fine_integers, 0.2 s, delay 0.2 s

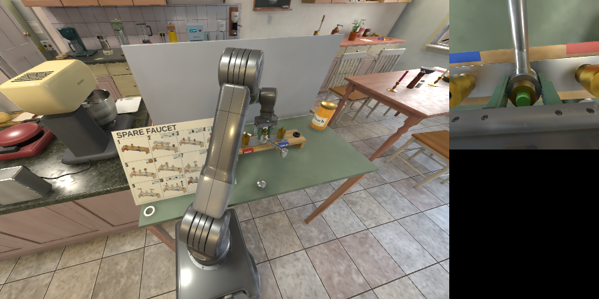R 478 -386 111, -16 -1 -99, -1 100 -1, 44. Base. Head -14 46. Camera -90 -21 662, 68 -16 -72, -24 -97 0
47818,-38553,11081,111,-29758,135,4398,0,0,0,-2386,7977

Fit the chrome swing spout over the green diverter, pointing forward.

47831,-38526,11093,114,-29684,121,6013,3,-21,1,-2391,7976
